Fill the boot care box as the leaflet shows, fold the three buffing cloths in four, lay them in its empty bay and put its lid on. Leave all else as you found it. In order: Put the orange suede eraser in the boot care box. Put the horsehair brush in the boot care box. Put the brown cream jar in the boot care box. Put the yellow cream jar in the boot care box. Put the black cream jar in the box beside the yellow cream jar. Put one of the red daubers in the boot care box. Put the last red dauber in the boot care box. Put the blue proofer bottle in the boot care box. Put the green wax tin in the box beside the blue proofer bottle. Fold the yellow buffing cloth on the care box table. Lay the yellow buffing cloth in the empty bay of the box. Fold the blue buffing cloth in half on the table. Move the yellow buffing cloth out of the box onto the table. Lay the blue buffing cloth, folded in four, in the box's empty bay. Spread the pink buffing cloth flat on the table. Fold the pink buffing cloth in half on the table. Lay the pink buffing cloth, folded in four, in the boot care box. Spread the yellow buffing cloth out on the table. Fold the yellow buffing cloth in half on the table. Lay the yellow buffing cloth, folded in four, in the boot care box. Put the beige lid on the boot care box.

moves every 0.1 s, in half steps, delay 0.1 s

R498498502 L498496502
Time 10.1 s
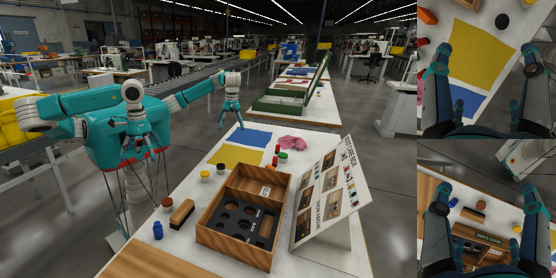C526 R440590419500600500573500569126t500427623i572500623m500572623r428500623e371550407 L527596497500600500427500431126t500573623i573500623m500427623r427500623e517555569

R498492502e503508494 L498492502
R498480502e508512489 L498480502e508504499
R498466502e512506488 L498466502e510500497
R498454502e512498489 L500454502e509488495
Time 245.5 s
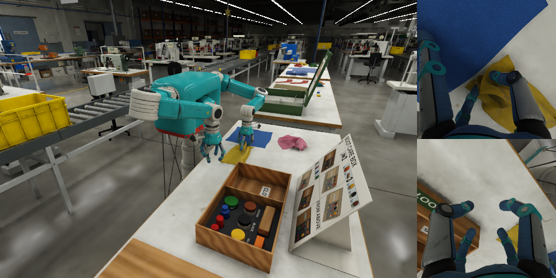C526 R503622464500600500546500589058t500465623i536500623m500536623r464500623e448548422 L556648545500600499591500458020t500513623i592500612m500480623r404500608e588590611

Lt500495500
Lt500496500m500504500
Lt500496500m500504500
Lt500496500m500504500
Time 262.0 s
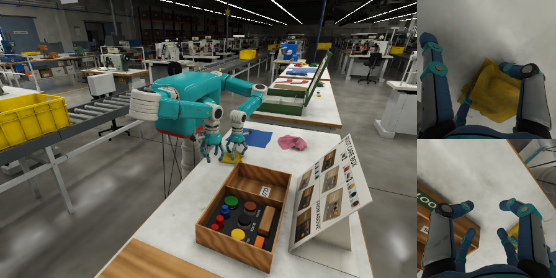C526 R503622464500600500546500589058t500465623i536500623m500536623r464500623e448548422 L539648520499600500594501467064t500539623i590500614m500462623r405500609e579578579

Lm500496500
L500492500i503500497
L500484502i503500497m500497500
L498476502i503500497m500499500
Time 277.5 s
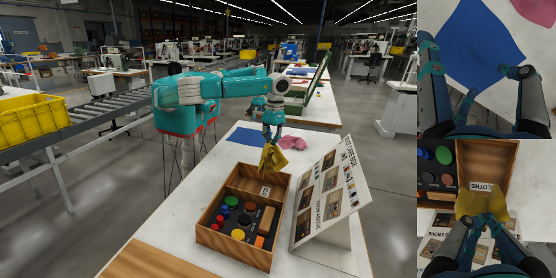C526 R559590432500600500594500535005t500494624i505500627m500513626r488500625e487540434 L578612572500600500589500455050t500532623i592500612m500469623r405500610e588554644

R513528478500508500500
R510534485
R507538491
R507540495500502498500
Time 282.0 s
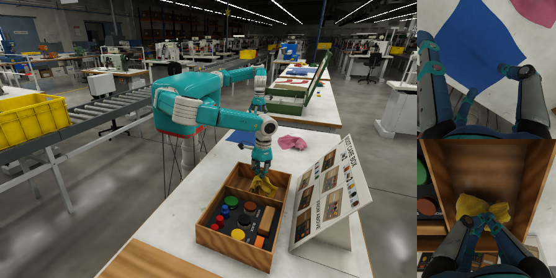C526 R550627435500600500595501531005t500494624i505500627m500513626r488500625e480555427 L578612572500600500589500455050t500532623i592500612m500469623r405500610e588554644

R474524511e485502494
R474526511e487506494
R477522509
R479524509
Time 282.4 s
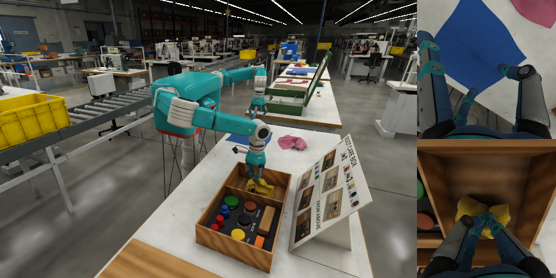C526 R545633437499600500595500531005t500494624i505500627m500513626r488500625e477556426 L578612572500600500589500455050t500532623i592500612m500469623r405500610e588554644

R479526509
R481528509
R483528510
R485526508
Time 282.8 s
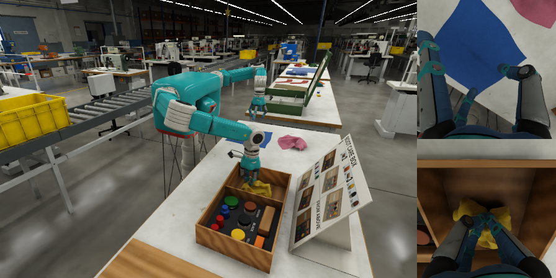C526 R540639439499600500595501531005t500494624i505500627m500513626r488500625e475559425 L578612572500600500589500455050t500532623i592500612m500469623r405500610e588554644

R489522507
R489518505
R493512505
R495508503
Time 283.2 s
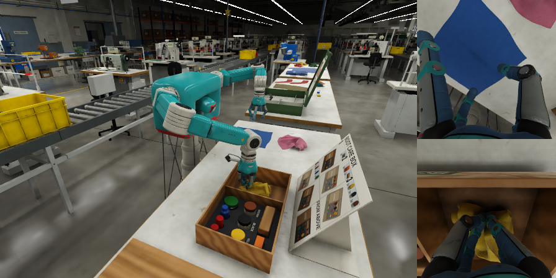C526 R539644440499600500595501531005t500494624i505500627m500513626r488500625e474561425 L578612572500600500589500455050t500532623i592500612m500469623r405500610e588554644

hold
hold
R498498502
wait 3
R498500500t500511493i478500488m500479488r519500489
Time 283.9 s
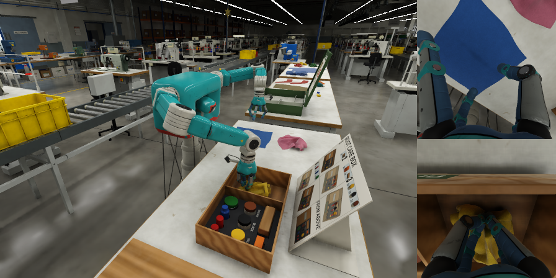C526 R538644440499600500595501531005t500494624i505500627m500513625r488500625e474561425 L578612572500600500589500455050t500532623i592500612m500469623r405500610e588554644

Rt500499497i494500495m500492494r507500494
R498500500t500486499i514500498m500506497r493500498
Rt500483500i515500496m500512498r488500499
R500498500t500481501i523500496m500513499r486500500
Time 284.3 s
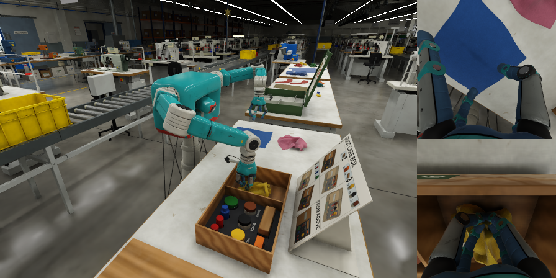C526 R538645440499600500595501531019t500484623i511500625m500516623r484500623e474562425 L578612572500600500589500455050t500532623i592500612m500469623r405500610e588554644

Rt500490500i516500497m500510500r490500500
Rt500497500i508500499m500504500r496500500
hold
Rt500501500m500499500r502500500
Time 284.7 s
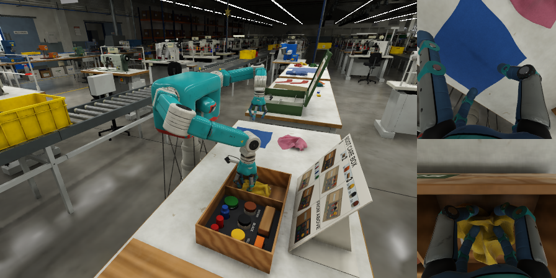C526 R538645440499600500595501531036t500475623i525500623m500525623r475500623e475562425 L578612572500600500589500455050t500532623i592500612m500469623r405500610e588554644

Rt500505498i494500498m500493498r508500497
Rt500509497i489500496m500488496r513500495
R500496502t500507498i490500497m500490497r510500497
R500488500t500503499i496500499m500496499r504500499
R500478500t500500501i500500501m500500501r499500501
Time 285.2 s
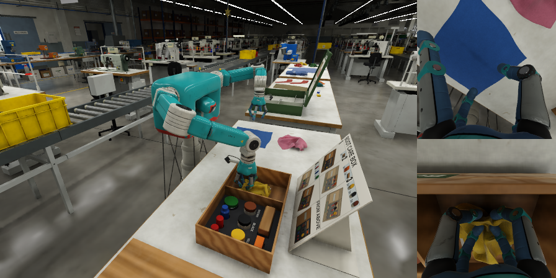C526 R539644440499600500595501531019t500483621i516500620m500515620r486500620e475561425 L578612572500600500589500455050t500532623i592500612m500469623r405500610e588554644

R498470500t500499501i503500502m500502502r497500502
R498466502t500498501m500503502r497500502
R500466500t500499501
R500466500t500494502i507500502m500508502r492500502
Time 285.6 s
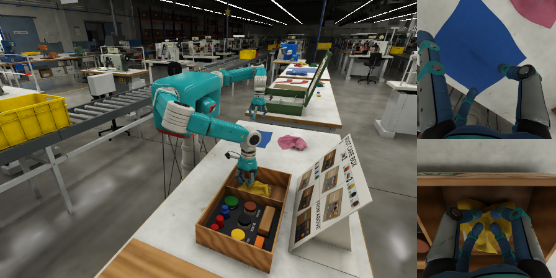C526 R539638440499600500595501531023t500481622i518500621m500518622r483500622e473558424 L577612572500600500589500455050t500532623i592500612m500469623r405500610e588554644

R498464500t500494501m500507501
R498458500
R498450502t500498500e494474501
R498444502e494466503
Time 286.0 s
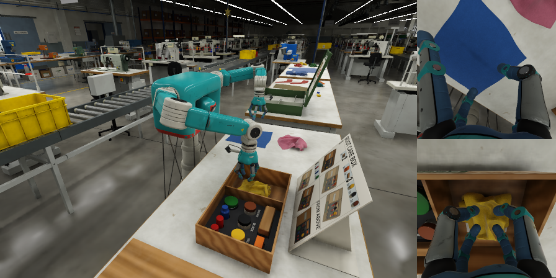C526 R539631440499600500595500531035t500475623i524500623m500524623r476500623e472556424 L578612572500600500589500455050t500532623i592500612m500469623r405500610e588554644

R500442500e494470503
R498446500
R498458502
R498474502
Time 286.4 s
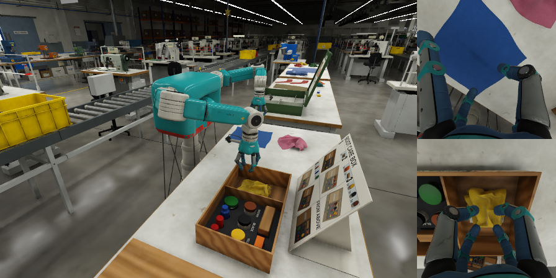C526 R538619440499600500595501531036t500475623i525500623m500525623r476500623e470549425 L577612572500600500589500455050t500532623i592500612m500469623r405500610e588554644

R500484502
hold
hold
R498498500
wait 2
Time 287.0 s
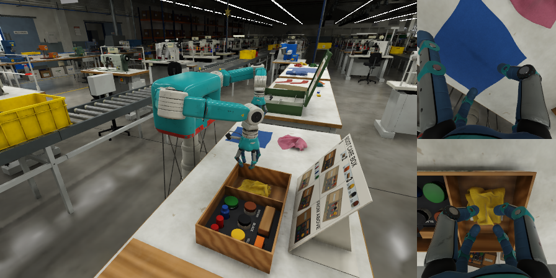C526 R539617440499600500595501531036t500475623i525500623m500525623r476500623e470548425 L578612572500600500589500455050t500532623i592500612m500469623r405500610e588554644

hold
R500500500
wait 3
Rt500498501i504500501m500503501r496500501
Rt500486504i515500503m500514504r485500503
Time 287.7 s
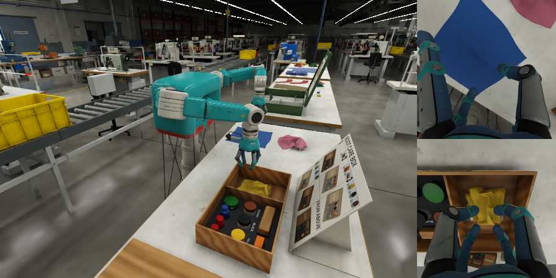C526 R539618440499600500595501531037t500475623i525500623m500525623r475500623e470548425 L578612572500600500589500455050t500532623i592500612m500469623r405500610e588554644

Rt500469504i541500502m500529504r459500502
Rt500460500i557500492m500541500r443500492
Rt500468497i551500487m500533497r449500487
Rt500482496i531500487m500523495
